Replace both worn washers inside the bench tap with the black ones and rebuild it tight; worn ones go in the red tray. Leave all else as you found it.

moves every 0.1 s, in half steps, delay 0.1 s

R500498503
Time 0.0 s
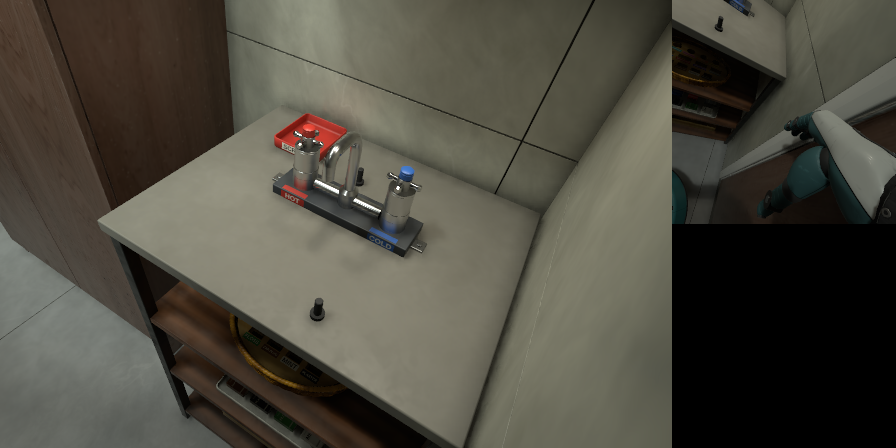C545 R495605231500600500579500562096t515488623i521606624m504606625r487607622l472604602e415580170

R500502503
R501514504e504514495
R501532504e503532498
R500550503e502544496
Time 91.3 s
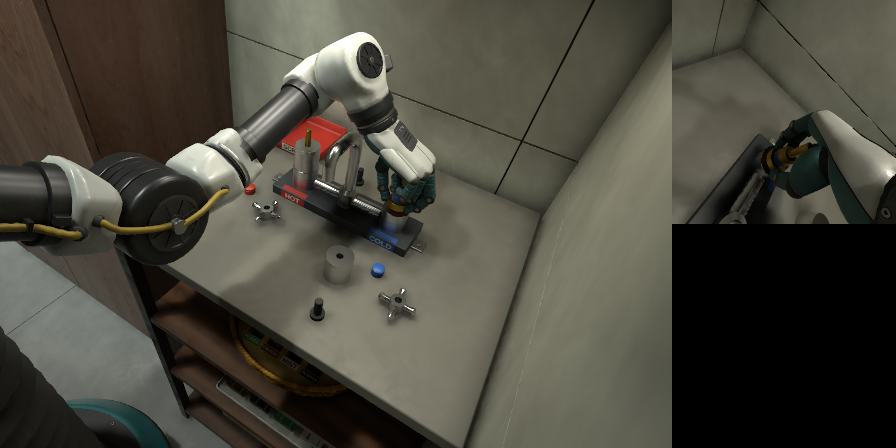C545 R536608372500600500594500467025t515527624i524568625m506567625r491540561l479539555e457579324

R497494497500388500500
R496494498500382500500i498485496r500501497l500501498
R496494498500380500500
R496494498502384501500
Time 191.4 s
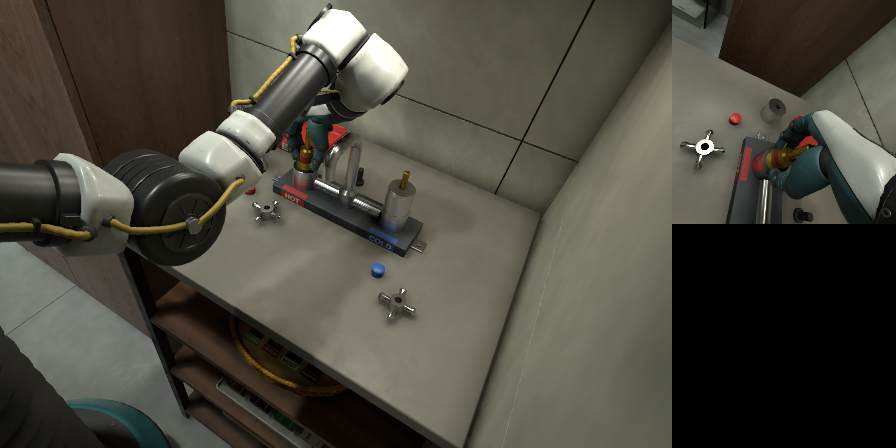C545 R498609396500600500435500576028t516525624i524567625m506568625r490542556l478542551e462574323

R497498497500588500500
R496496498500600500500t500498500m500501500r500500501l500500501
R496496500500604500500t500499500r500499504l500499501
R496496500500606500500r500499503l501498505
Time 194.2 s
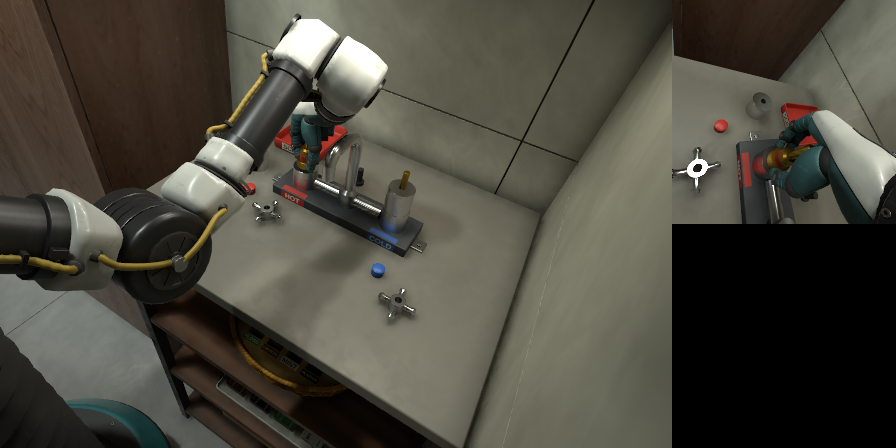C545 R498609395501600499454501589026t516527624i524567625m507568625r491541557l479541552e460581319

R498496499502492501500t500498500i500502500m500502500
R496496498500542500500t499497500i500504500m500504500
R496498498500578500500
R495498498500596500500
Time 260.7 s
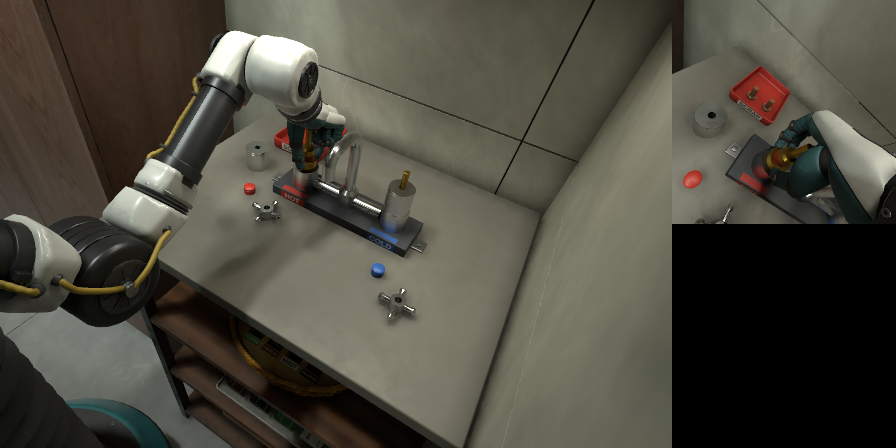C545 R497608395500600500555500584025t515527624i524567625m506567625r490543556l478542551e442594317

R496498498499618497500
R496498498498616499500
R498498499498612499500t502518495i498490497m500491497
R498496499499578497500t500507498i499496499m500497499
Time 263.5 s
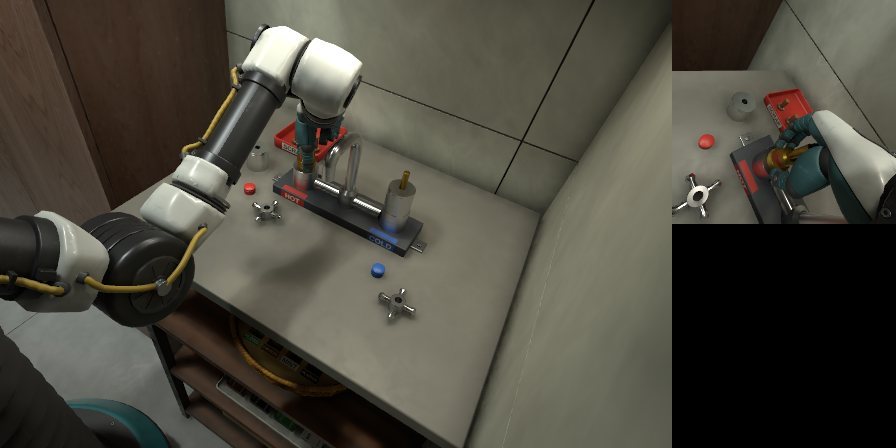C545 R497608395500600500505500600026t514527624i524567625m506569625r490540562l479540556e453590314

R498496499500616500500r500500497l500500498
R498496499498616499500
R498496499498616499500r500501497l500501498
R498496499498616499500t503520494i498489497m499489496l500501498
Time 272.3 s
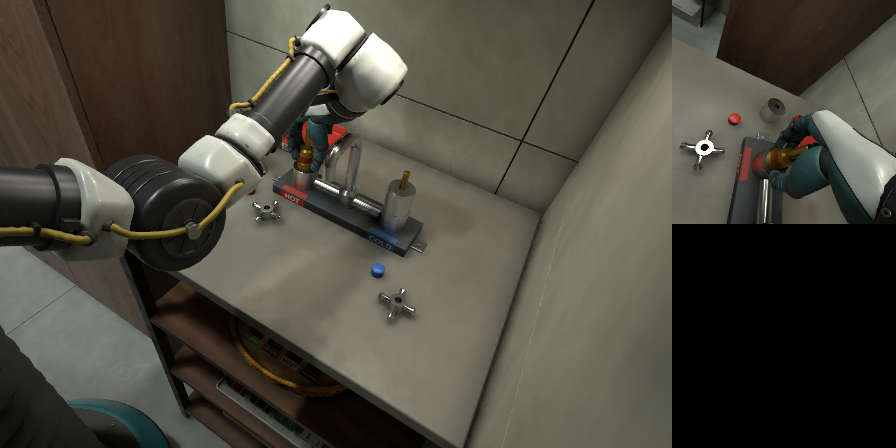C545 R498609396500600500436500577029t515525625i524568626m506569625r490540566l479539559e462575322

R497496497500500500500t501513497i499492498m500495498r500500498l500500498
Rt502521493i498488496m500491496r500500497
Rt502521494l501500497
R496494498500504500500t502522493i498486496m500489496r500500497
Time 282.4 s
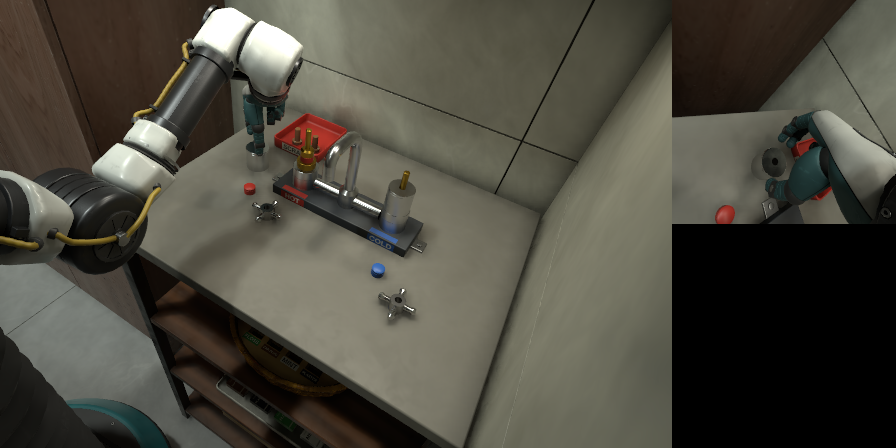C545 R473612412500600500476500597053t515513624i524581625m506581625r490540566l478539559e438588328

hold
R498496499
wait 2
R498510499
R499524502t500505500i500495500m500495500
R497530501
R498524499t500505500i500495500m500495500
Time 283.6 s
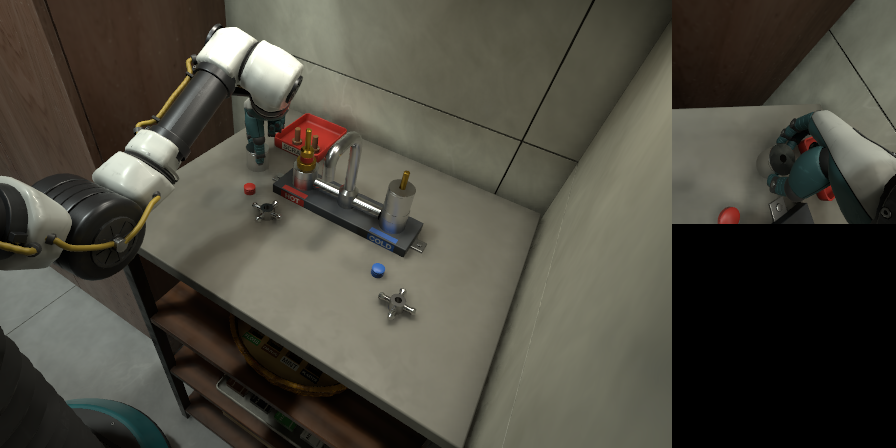C545 R474618412500600500476500597039t515519624i524573626m506572626r490540566l478539559e438589327

Rt500504499i500497499m500498499
Rt501511498i499494499m500496498r500501498l501500498
Rr500500497
Rt501512498i499494499r500500497l501500497
Rt501512498m500495499r500500497
R499484497r500500497l501500498
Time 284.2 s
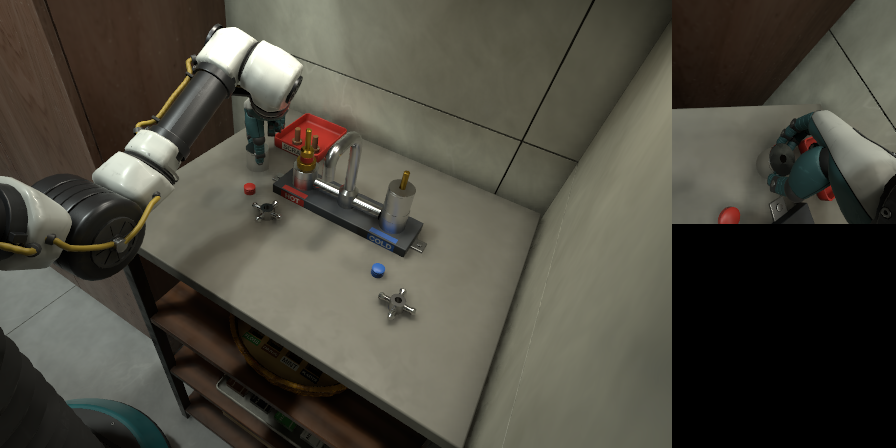C545 R474618412500600500476500597037t515520624i523572625m506571625r490540563l479539557e438589327

R501462498r500500497l500500498
R508434493r500500497l500500498
R518414484
R530402477t501513498i500493499m500495498r500501497l500501498
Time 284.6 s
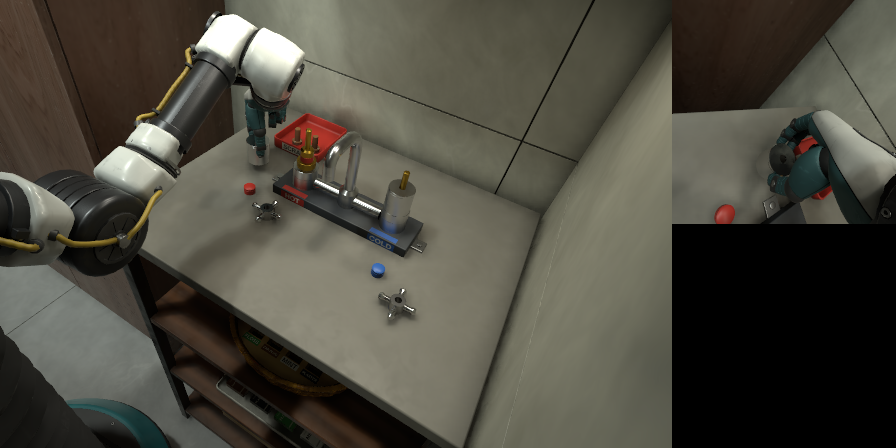C545 R474612412500600500476500597037t515520624i524572625m506571625r490540560l479540554e439588328

R539402472t501515497i499492499m500494498l500501498
R544406467t501517497i499491499m500493498
R547412464r500501499l500501499
R552416462i499491498l500501499
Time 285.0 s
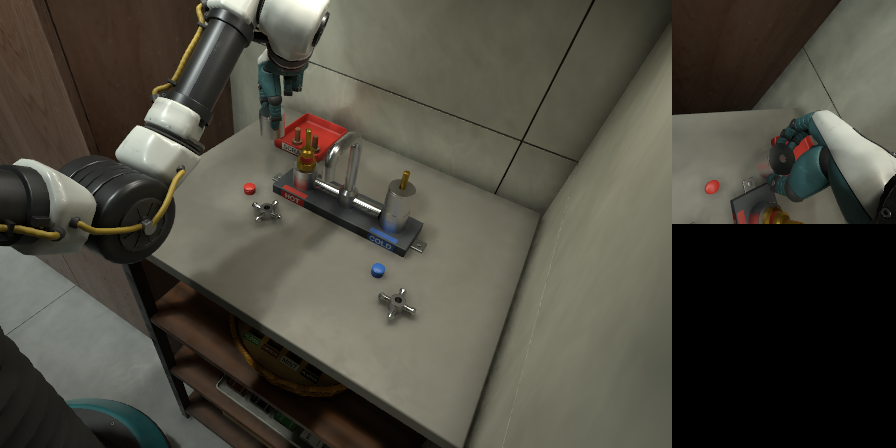C545 R482593406500600500476500597037t515520624i524572625m506571625r490541557l478540552e448582328

R556426459r499501499
R551452461
R542484466
R525524478r500502499
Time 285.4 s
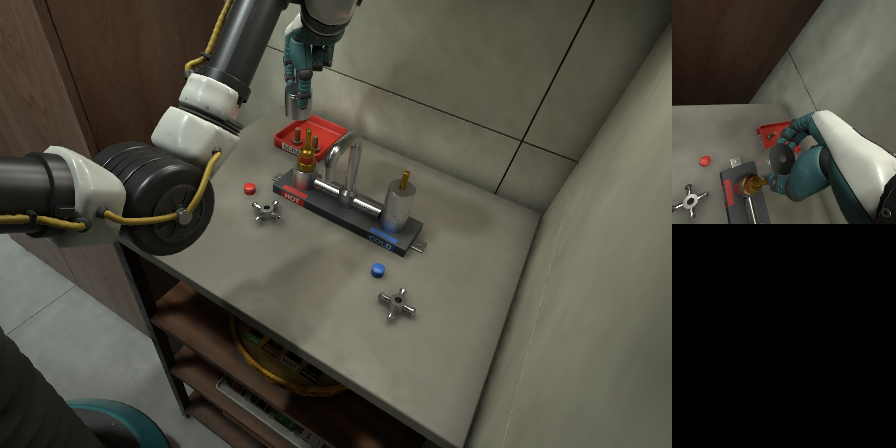C545 R494579398500600500476500597036t515520624i524572625m506571625r490542556l478541551e460575325

R511556490
R502566496
R498558499
R496534498
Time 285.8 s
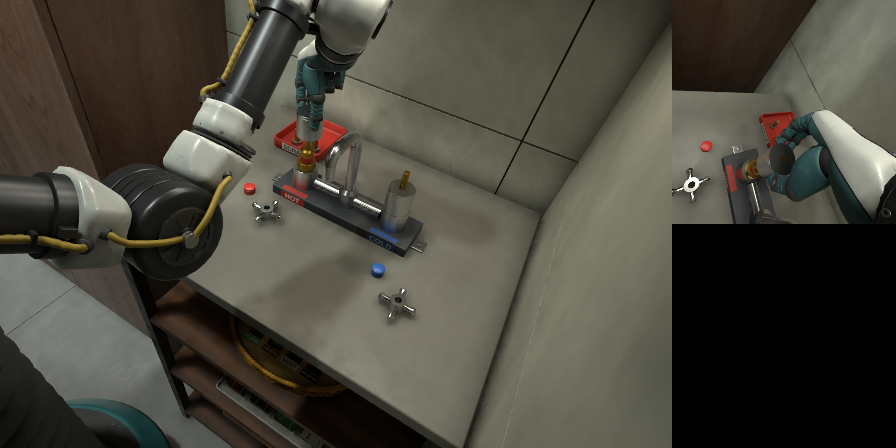C545 R498589396500600500476500597036t515520624i524572625m506571625r490543556l478542551e461578320

hold
hold
hold
hold
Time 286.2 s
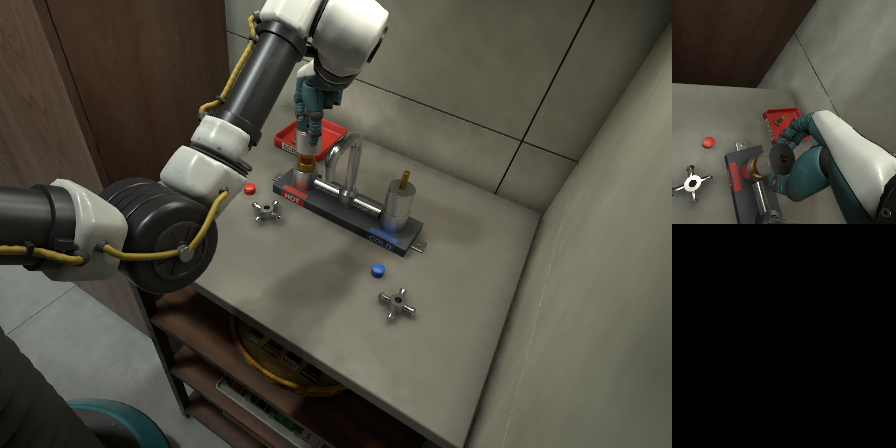C545 R498594395500600500476500597036t515520624i524572625m506571625r490543556l478542551e461581319

R497496501
R497500501
R497504503503498499500
R497508501
R498508499
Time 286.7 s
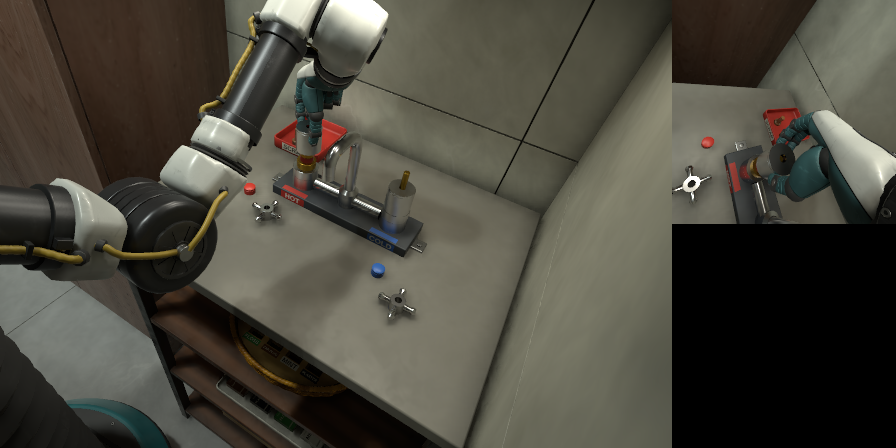C545 R498595396500600500475500597036t515520624i524572625m506571625r490543556l478542551e460581319

R498508499
R498512499
R498510499
R496508498
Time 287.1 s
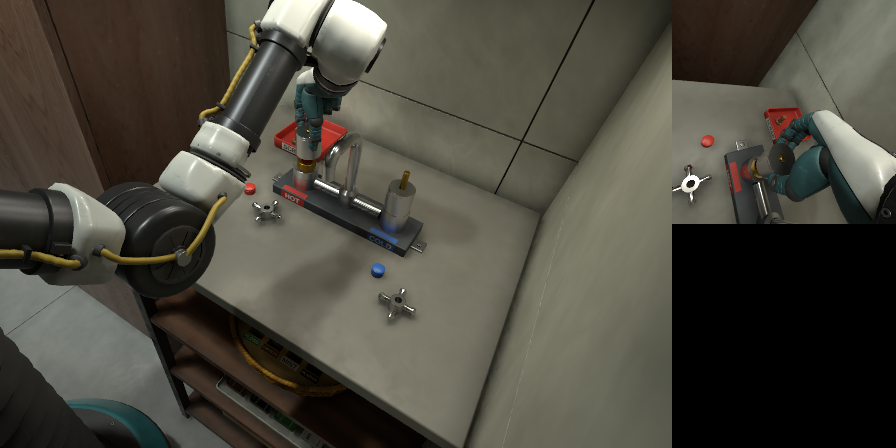C545 R498597396500600501475499597036t515520624i524572625m506571625r490543556l478542551e460582318

R496508498
R497508501
R498508499
R496508498
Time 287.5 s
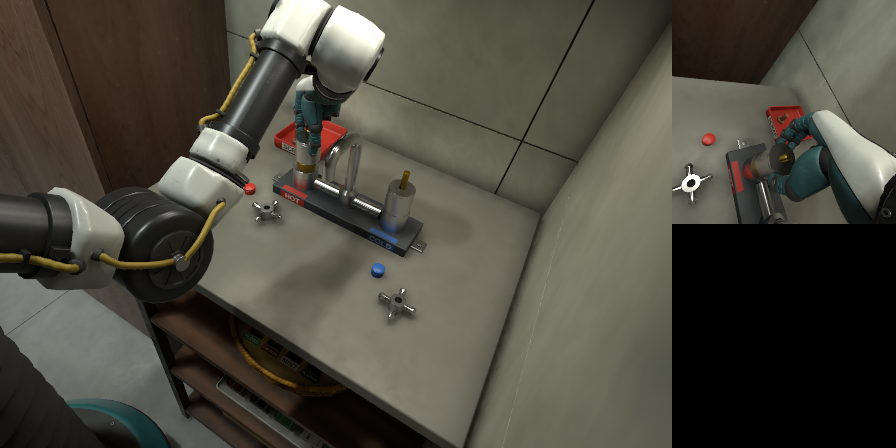C545 R498600396500600501475499597036t515520624i524572625m506571625r490543556l478542551e460583317

R498508499
R497508501
R498508499
R496508498
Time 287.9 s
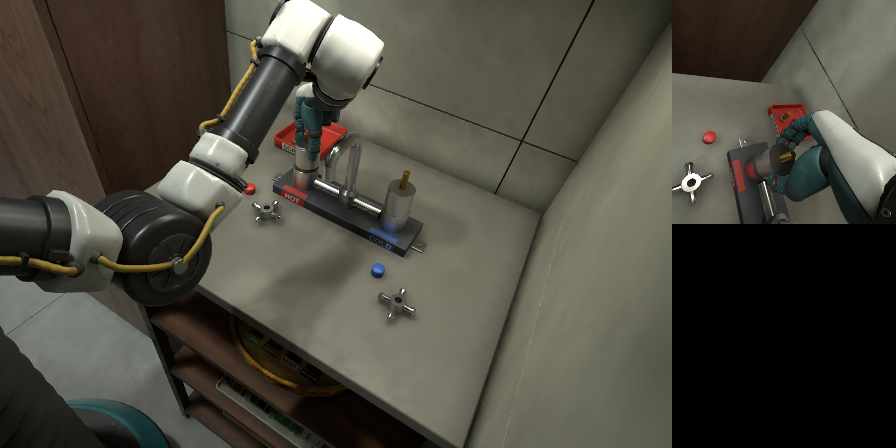C545 R498602396500600501475499597036t515520624i524572625m506571625r490543556l478542551e459583317

hold
hold
hold
R498498499500498500500t501509499i499495499m500497499
R498498499500494500500t501500500i500499500m500499500
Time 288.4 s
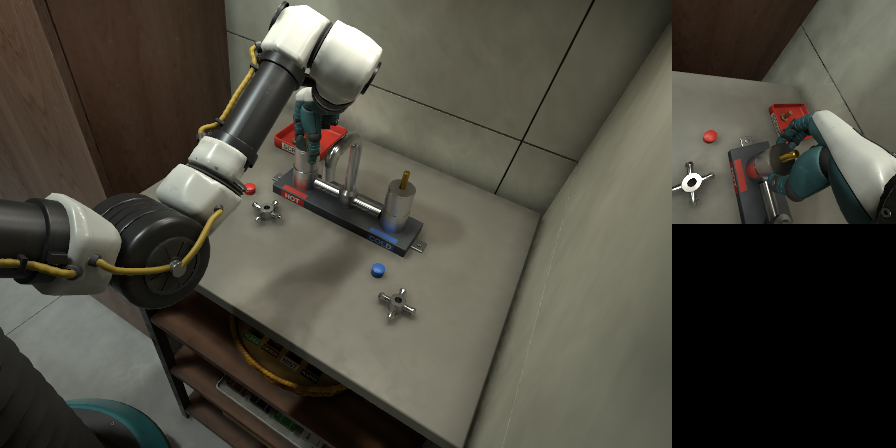C545 R498603396500600501475499597036t515520624i524572625m506571625r490543556l478542551e459584316

Rt500498500i500502500m500502500
Rt500496500i500504500m500504500
Rt500493500i500509500m500510500r500499502l500499501
Ri500507500r500496504l500499504
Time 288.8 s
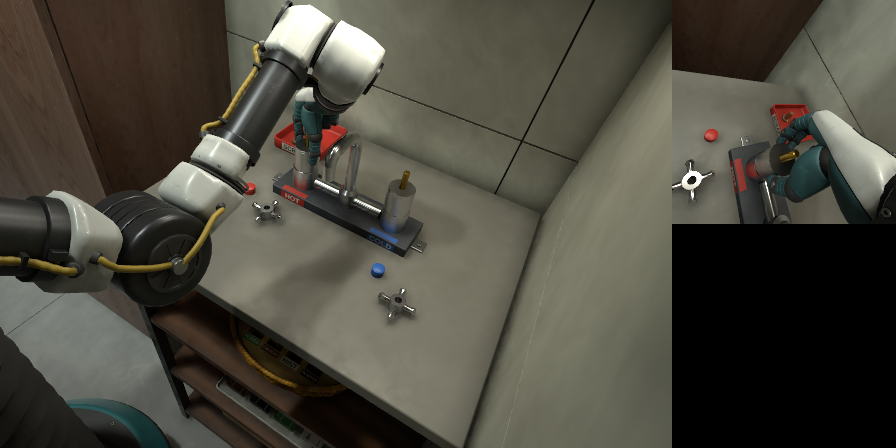C545 R498604396500600501472499596041t515517624i524574625m506573625r490543556l478542551e459583317

Rt500497500m500505500r500499505l500499503
R496492498r500499503l501499505
R496480498t500501500r500501504
R498464499l500500503
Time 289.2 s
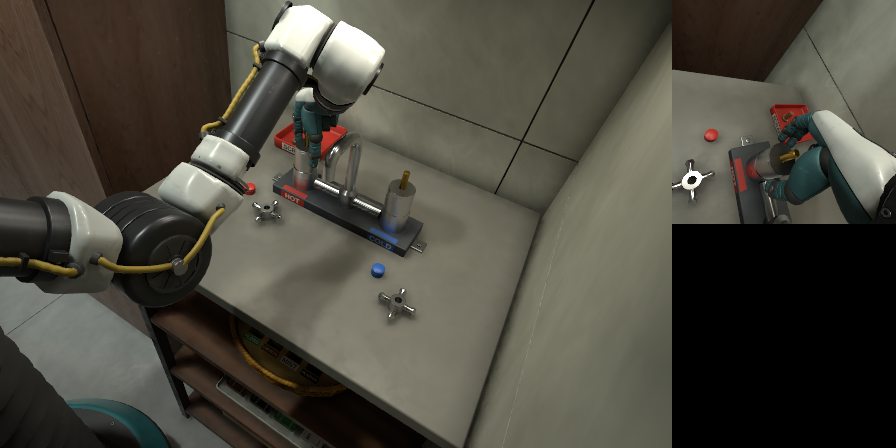C545 R498603396500600501472499596054t515512624i524581625m506581626r490541560l478540555e459583317

R497448501r500501503l500500502
R497442501r500500502
R496448498
R496462498r500499501l501500501
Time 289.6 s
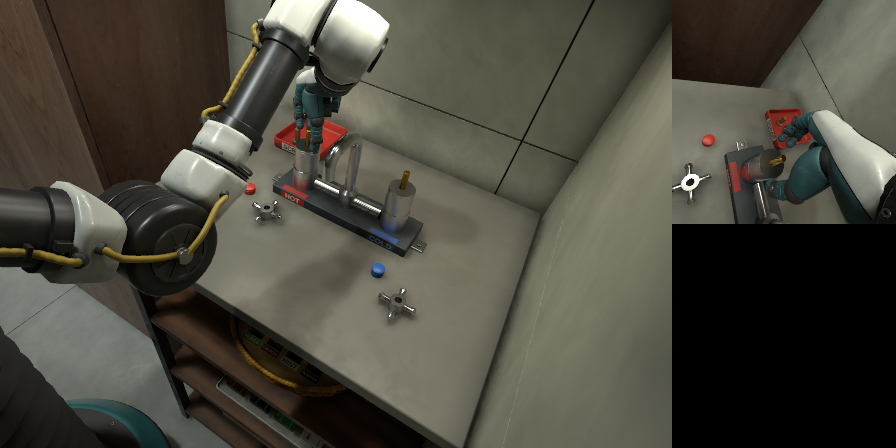C545 R498595396500600501473499596053t515513625i524581625m506581626r490542564l478540558e461580319

R496480498r500499501
hold
Rr500499501
Rl500499500
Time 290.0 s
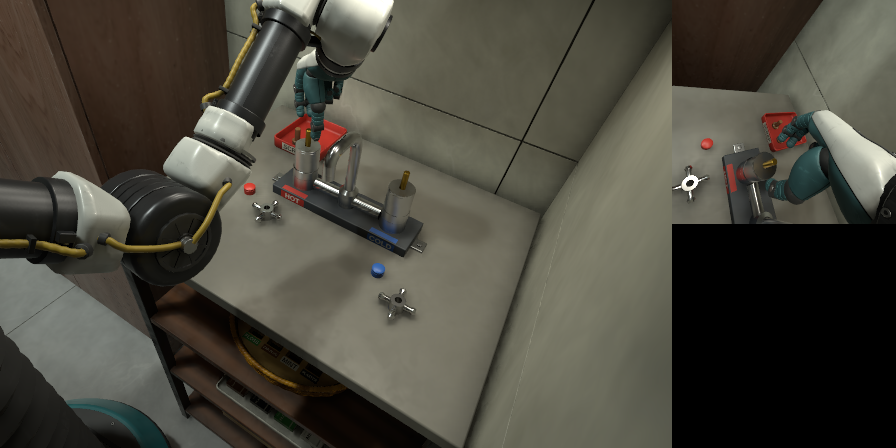C545 R498590396500600501473499596053t515513625i524581625m506581626r490540566l479540559e462579320

hold
Rt500499500i499501500m500499499
Rt500493501i498508501m499486493
Rt500484501i495517501m499473480
Rt500479499i494521499m500469462
Rt501483497i494515497m501478462
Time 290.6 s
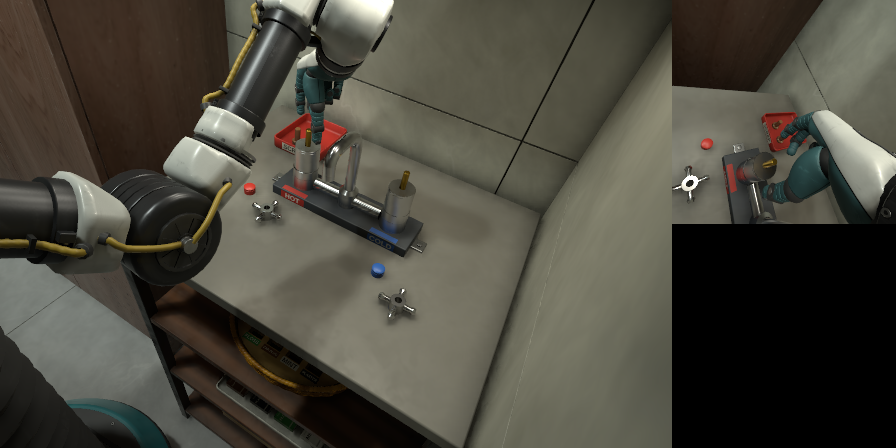C545 R498590396500600501473499596061t515501626i520595627m505559611r490540566l479539559e462579320

Rt500491498m501490472
Rt500496499m501497488
Rm500500494
Rt500501500i499499500m500500498
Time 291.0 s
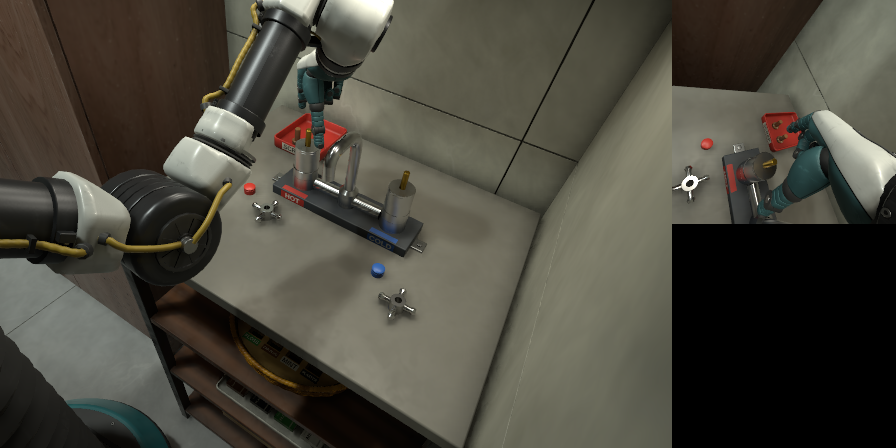C545 R498590396500600501473499596071t515488623i516605624m506543576r490540566l479539559e462579320

R489500491t500511501i499489501
R478508477t500513501
R467518461500502500500t500514501i500485501
R462524452t500512500i500486500
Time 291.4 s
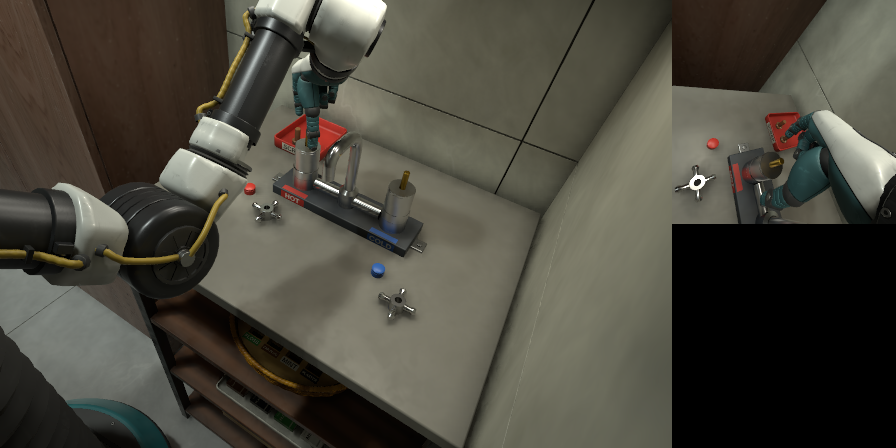C545 R495592393500600501473499596055t515499624i515595625m506543575r490540566l479539559e461581317

R459532450t500513500i500487500
R459538455t500513500i500488500
R462546458497502501500t500511500i500489500
R468548464t500509500i500495500
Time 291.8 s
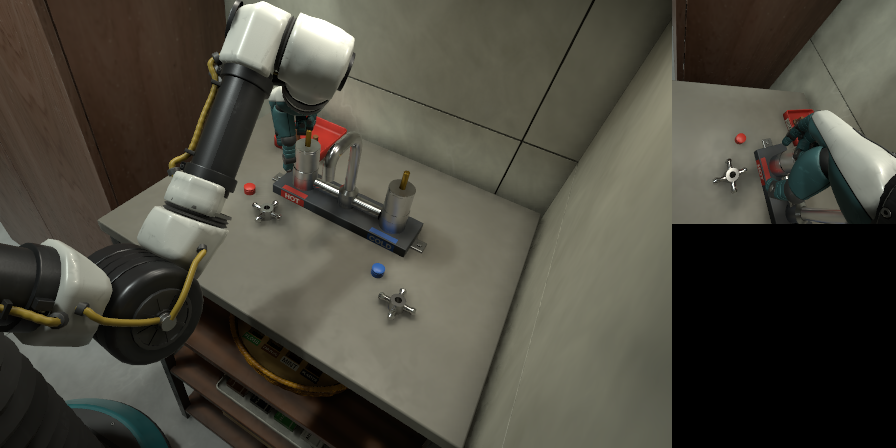C545 R487600384500600501474499596031t515515625i515578625m506543574r490540566l479539559e459591306

R473556468500502500500t500502500i500496500
R478560475t500502500
R484556482t501504499i501494499
R491548491t501518496i502481496m500500497r500501498l500501498
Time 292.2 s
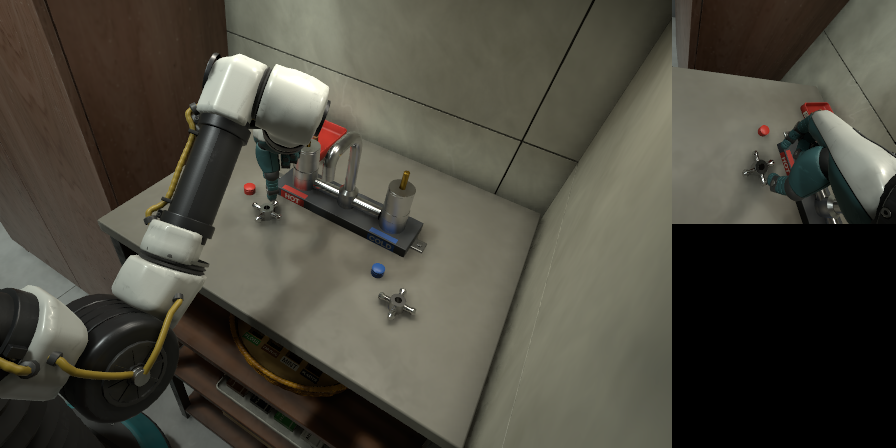C545 R483612378500600501475499597023t515520625i515573625m506543574r490540566l479539559e455598295

R495530496t501508499i501492499m500500499r500500499l500501500
Rt499496501i499506501m500500501r500500501l500500501
R496500498t499490502r500500501
hold
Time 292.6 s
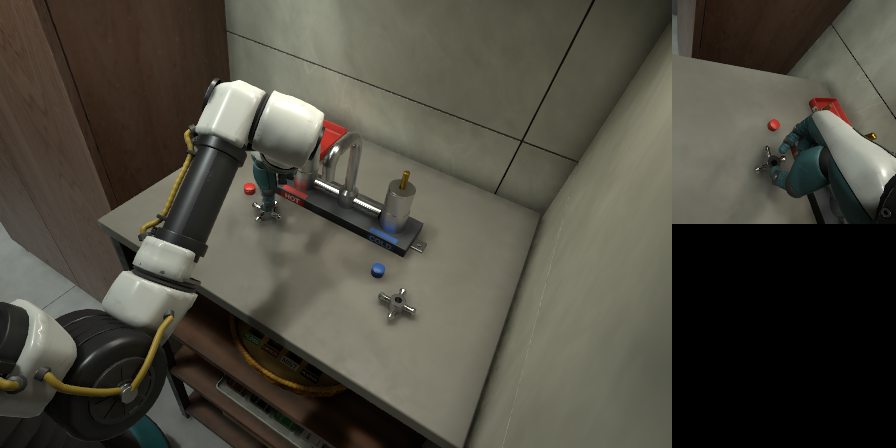C545 R482617377500600501475499597014t515526624i516567625m506543574r490540566l478539559e452600292

hold
R498508499498498499500
R499522497498494499500t500507500i500496500
R499528497t500506500
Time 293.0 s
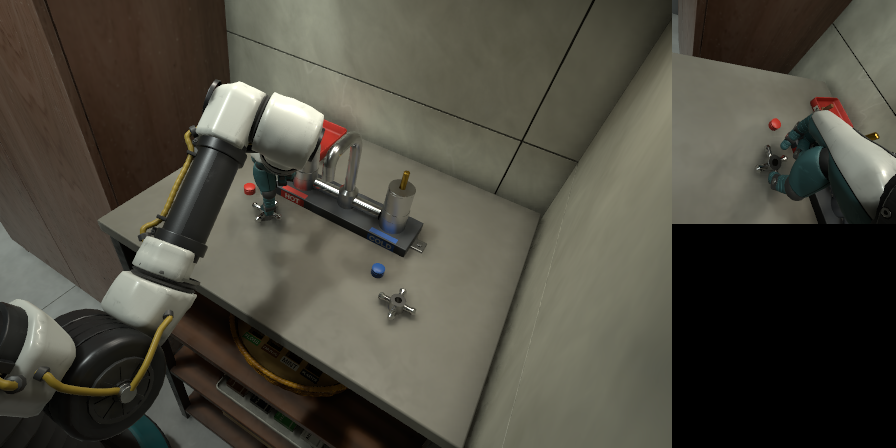C545 R482619377500600500474500597020t515522624i515572625m506543574r490540566l478539560e452600292

R499524497t500505500i500496500
R496512498t500504500i500496500
Rt500504500i500496500
Rt500504500i500496500
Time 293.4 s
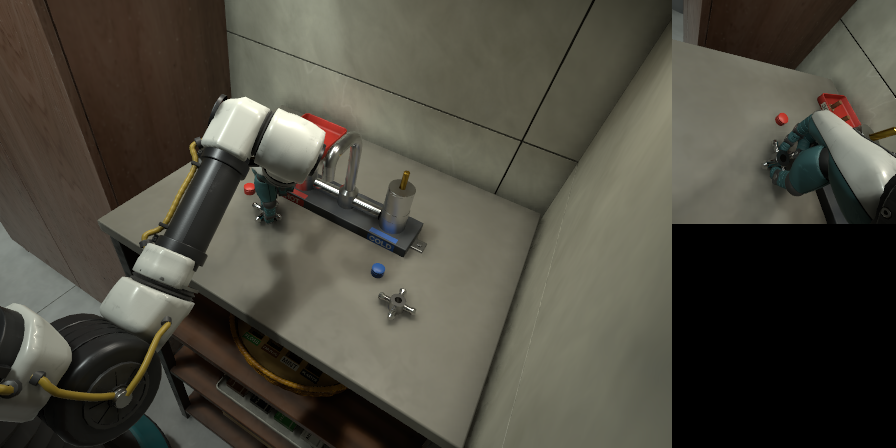C545 R482624376500600500472500596011t515529624i515567625m506543574r490540566l478539560e451601291

Rt500504500i500496500
Rt500503499i500497499
Rt501509497i501491497m500500498r500500498l501500498
Rt501515495i502485495m500500497r500500497
Rt501517495i502484495m500500497r500500497l501501497
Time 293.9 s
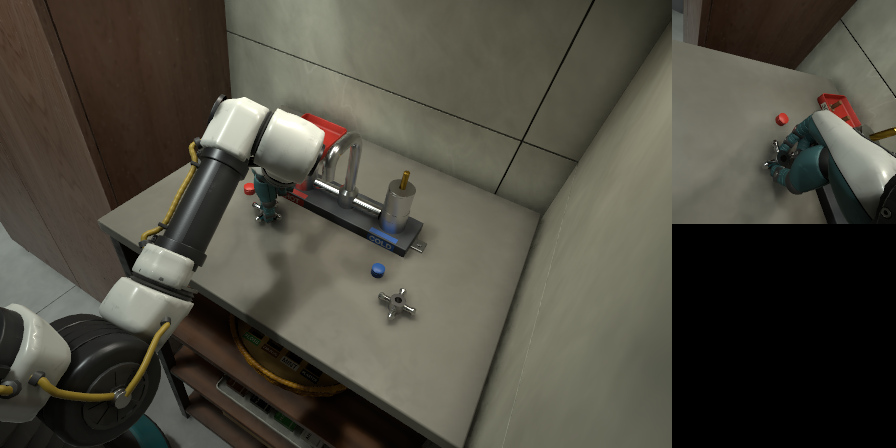C545 R482624376500600500472500596007t515531624i515564625m506543573r490540565l479539559e451601291

Rm500500497r500500497
R498484499t502516495m500500497r500500497l501500497
R498466499m500500497r500500497l500500498
R499440502m500500497r500500497l500500498
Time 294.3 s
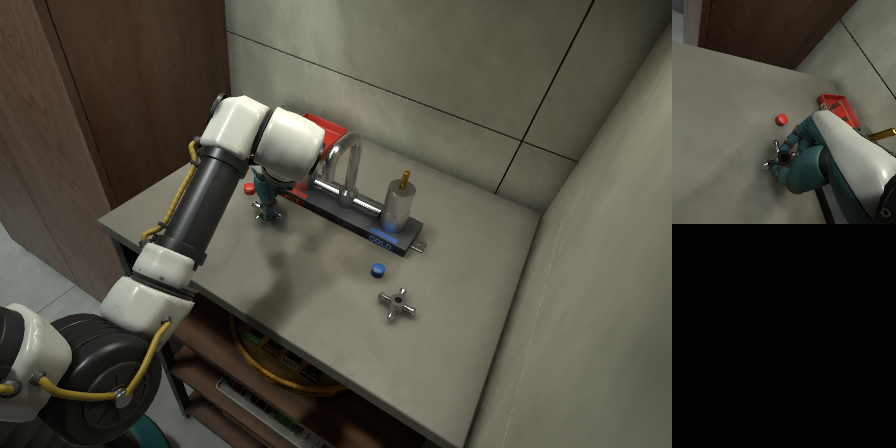C545 R482622376500600500472500596007t515532624i515564625m506543570r490540561l479540555e451601291

R502418505m500500497r500500497l500500498
R506404511
R512402517m500500497r500501498l500501498
R517404525499502502500
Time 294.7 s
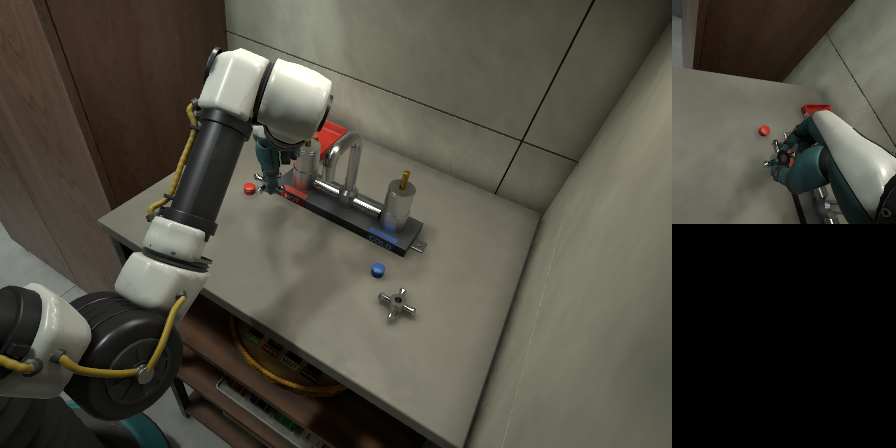C545 R483606378501600500472500596007t515532624i515564625m506544566r491540558l479540553e456597295

R524410533
R531418543500502500500m500501498r499501499l500501499
R539426551
R540444553
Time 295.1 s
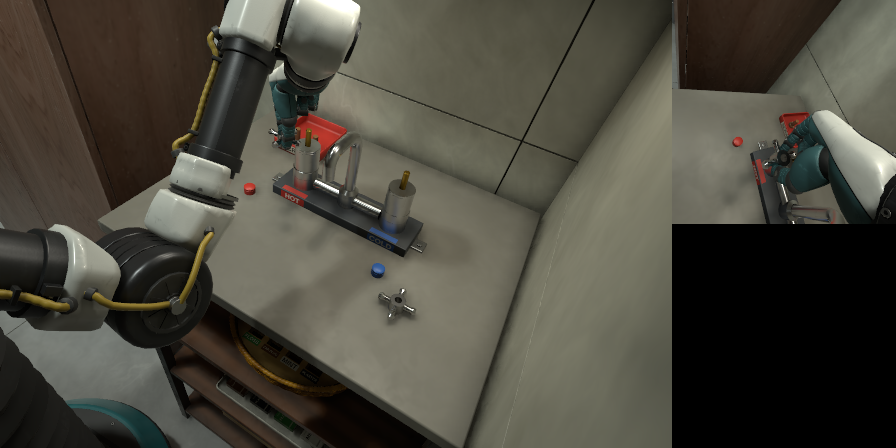C545 R490589386500600500474500596007t515532624i515564625m506544563r490541557l478541552e461588308

R537470550500502500500r500502499
R529500537
R518518524501502498500
R507520510
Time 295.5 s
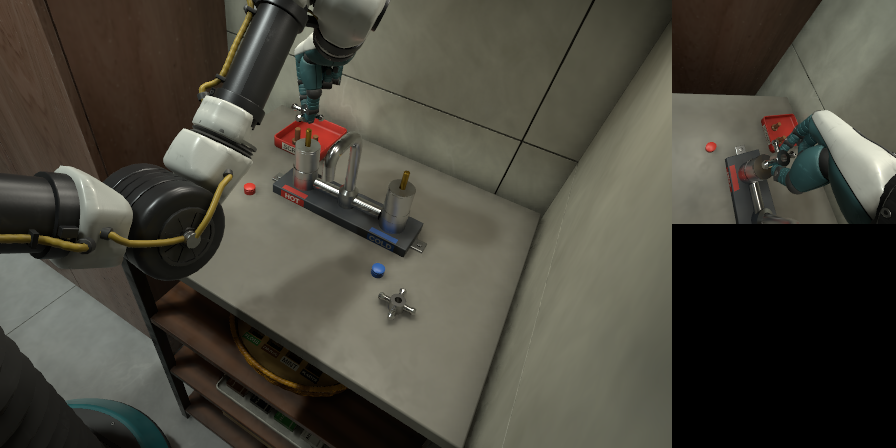C545 R497585395499600499474501597007t515532624i515564625m506545563r490543556l478542551e462577320

R499510502
R496500498
hold
hold
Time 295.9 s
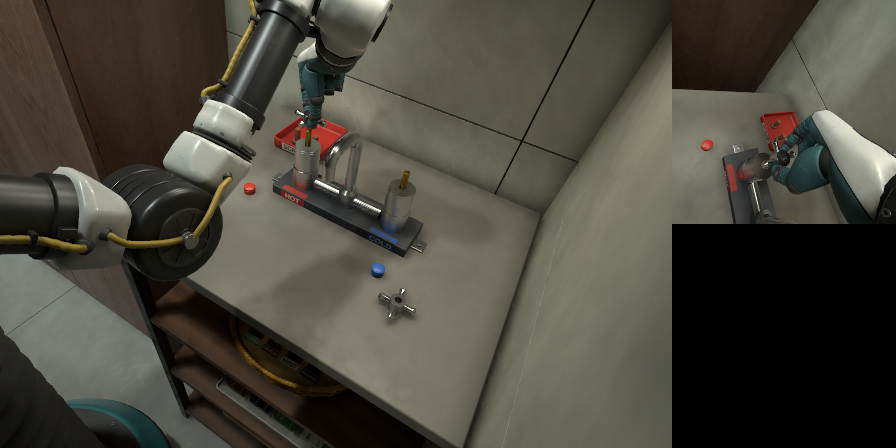C545 R498588396500600500475500597007t515532624i515564625m506545563r490543556l478542551e462578320

hold
R496502498
R497506497502502501500
R497508497
R499508497
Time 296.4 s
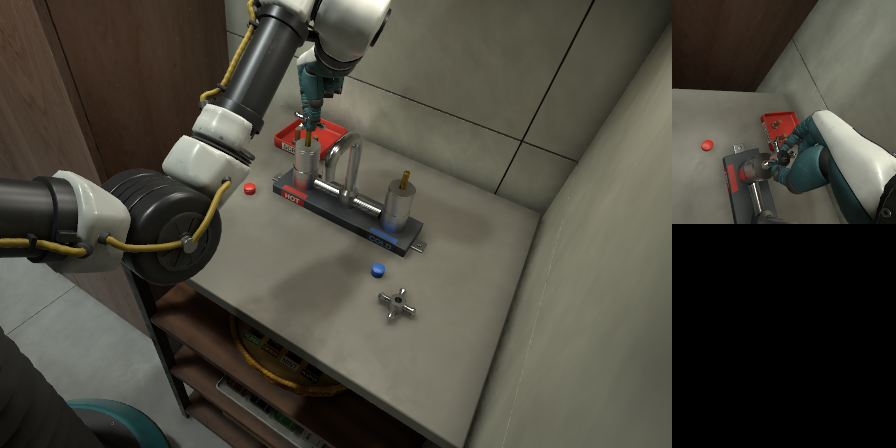C545 R498589395500600500475500597007t515532624i515564625m506545563r490543556l478542551e461579320

R498508499
R496508498
R496508498
R496508498
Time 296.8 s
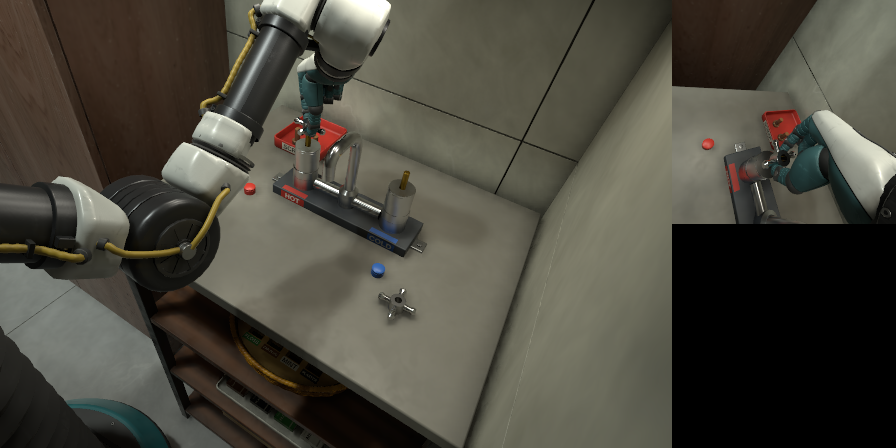C545 R498592395499600500476499597007t515532624i515564625m506545563r490543556l478542551e461580319

R496508498
R496508498
R498508499
R498508499
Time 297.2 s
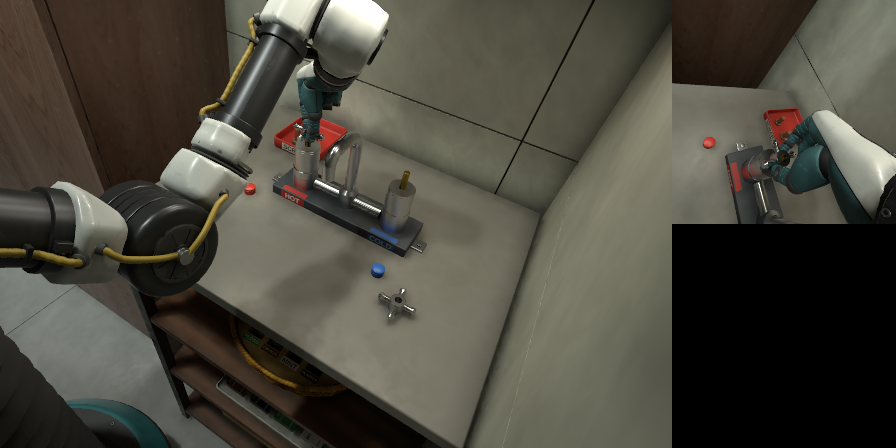C545 R498594395499600500476499597007t515532624i515564625m506545563r490543556l478542551e461581318

R497506501
R496506498
R496508498
R496508498
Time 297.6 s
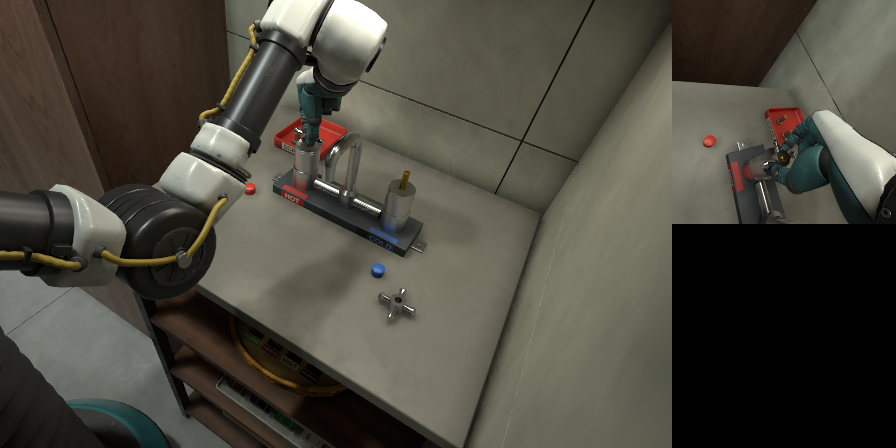C545 R498597395499600500476499597007t515532624i515564625m506545563r490543556l478542551e460582317

R498504499
hold
hold
R496498498501496498500t500509498i501491498
R496498498501494498500t500501500i500499500
